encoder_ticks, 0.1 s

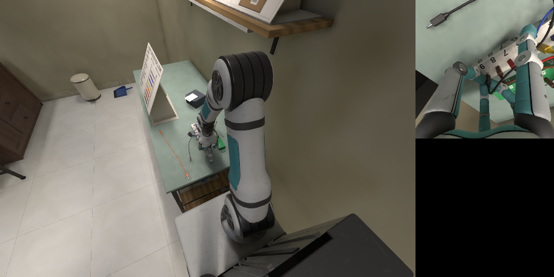R joints 8 23 125 -6 31 86, 476 -72 41, 0 -6 -100, 2 -100 6, 3, tips 0 -9 132, 95 -31 143, 7 11 133, -4 4 129, -89 -29 145. Torso joints 640. Base. Head -25 51. Camera 10 154 780, 57 -27 -78, -42 -91 0
2138,2309,3476,1977,2402,3031,3,0,-9,132,95,-31,143,7,11,133,-4,4,129,-89,-29,145,640,0,0,2048,1762,2630

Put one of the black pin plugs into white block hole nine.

2138,2316,3475,1977,2396,3031,0,0,0,124,100,-33,140,2,-1,124,-2,3,127,-89,-29,145,640,0,0,2048,1762,2630
